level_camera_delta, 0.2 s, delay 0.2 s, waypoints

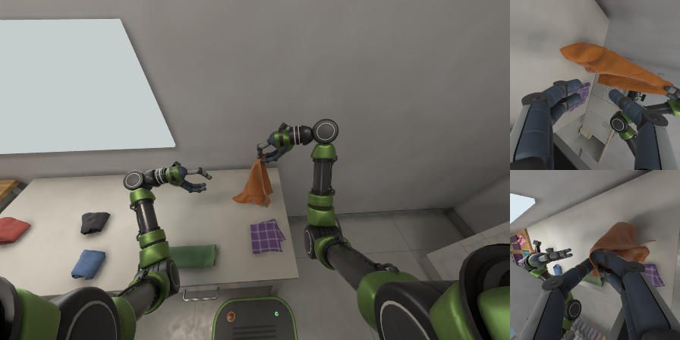R 27 470 479, -57 81 16, 82 57 2, 0, tips 0 -7 146, 12 5 147, -12 4 147. L -208 586 446, 81 56 18, 53 -82 20, 40, tips 0 29 146, 12 -28 147, -12 -28 147. Base. Head -3 49. Camera 1600, 0 75 66, 100 0 0

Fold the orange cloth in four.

R500460480500498500500t500516493i500489495m500487494 L498496494499504495501t500500500i500499500m500500499 B501500500 E499501
